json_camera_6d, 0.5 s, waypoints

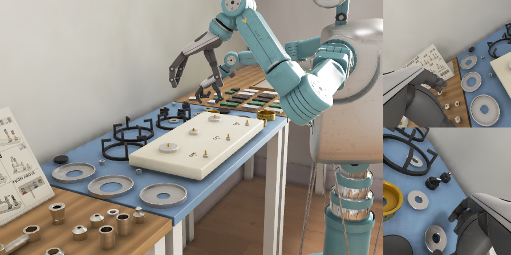R 78 -114 2137, 2 95 32, -100 1 5, 38, tips 15 10 114, 15 84 116, 6 44 74. L 16 -118 1219, 2 94 33, 99 3 -14, 96, tips 15 12 123, 21 -106 124, 4 -106 125. Base. Camera 628, -2 -95 -33
{"right": {"position": [0.078, -0.114, 2.137], "rotation": [-0.041, 0.325, -0.945, -0.999, 0.007, 0.045], "gripper": 0.038, "thumb": [0.015, 0.010, 0.114], "index": [0.015, 0.084, 0.116], "middle": [0.006, 0.044, 0.074]}, "left": {"position": [0.016, -0.118, 1.219], "rotation": [0.138, -0.327, 0.935, 0.990, 0.030, -0.136], "gripper": 0.096, "thumb": [0.015, 0.012, 0.123], "index": [0.021, -0.106, 0.124], "middle": [0.004, -0.106, 0.125]}, "base": [0.000, 0.000, 0.000]}

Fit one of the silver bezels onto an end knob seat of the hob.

{"right": {"position": [0.076, -0.111, 2.139], "rotation": [-0.042, 0.328, -0.944, -0.999, 0.001, 0.045], "gripper": 0.039, "thumb": [0.015, 0.010, 0.114], "index": [0.015, 0.084, 0.115], "middle": [0.006, 0.043, 0.075]}, "left": {"position": [0.016, -0.119, 1.219], "rotation": [0.138, -0.328, 0.935, 0.990, 0.030, -0.136], "gripper": 0.096, "thumb": [0.015, 0.012, 0.123], "index": [0.021, -0.106, 0.124], "middle": [0.004, -0.106, 0.125]}, "base": [0.000, 0.000, 0.000]}
